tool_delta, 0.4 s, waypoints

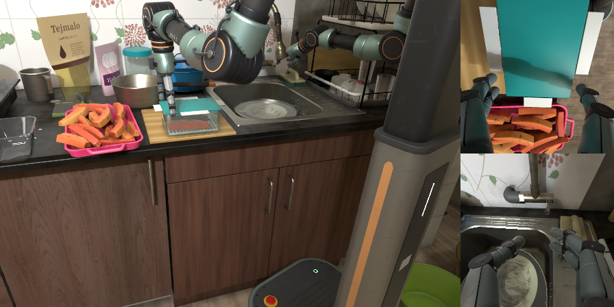R 238 299 1452, -36 56 75, 90 0 44, 40, tips 0 -29 145, 12 28 146, -12 28 146. L -170 320 934, 4 100 2, 31 0 -95, 124, tips 0 71 146, 12 -70 146, -12 -69 146. Base. Camera 1238, 1 46 89, 100 -3 0

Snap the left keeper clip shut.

R500500500500500500501t500500500i500499500m500500500 L469449483506511499500t500500500i500500500m500500500 B500500500
